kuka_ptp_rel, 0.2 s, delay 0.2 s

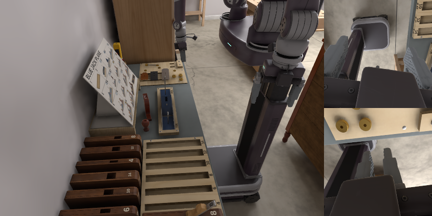R joints 31 41 42 96 4 8 -37, 297 -329 109, -11 8 -99, 2 -100 -8, 20. L joints 75 6 23 127 1 25 -2, 131 443 323, 0 -1 -100, 96 -28 1, 94. Torso joints 932. Base. Camera 479 945 716, -1 -79 -62, -100 5 -5

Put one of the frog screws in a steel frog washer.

R: PTP_REL {A1 4.76, A2 5.39, A3 -1.51, A4 -6.25, A5 2.36, A6 0.12, A7 -6.02}
